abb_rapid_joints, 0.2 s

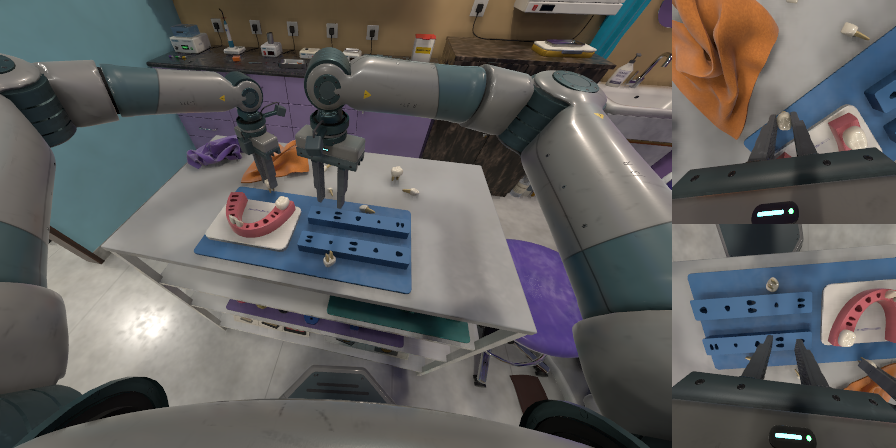R joints 96 13 -85 103 -84 95 -68, 529 35 128, 1 1 -100, 36 93 1, 41. L joints 104 36 -112 87 -78 76 10, 678 239 52, 0 -1 -100, -62 -78 0, 26. Torso joints 655. Base. Camera 133 5 515, 63 3 -77, 5 -100 0
T_ROB_R: MoveAbsJ [95.7,12.8,-84.6,102.9,-83.9,94.8,-68.0], vmax, fine, tool0;
T_ROB_R: g_MoveTo 41.2;
T_ROB_L: MoveAbsJ [103.7,35.5,-112.3,87.4,-78.0,76.0,9.6], vmax, fine, tool0;
T_ROB_L: g_MoveTo 25.6;
Set_torso [655.1];
Set_base [0.0,0.0,0.0];

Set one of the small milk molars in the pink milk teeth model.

T_ROB_L: MoveAbsJ [103.7,35.5,-112.3,87.3,-77.9,76.0,9.6], vmax, fine, tool0;
T_ROB_L: g_MoveTo 0.0;
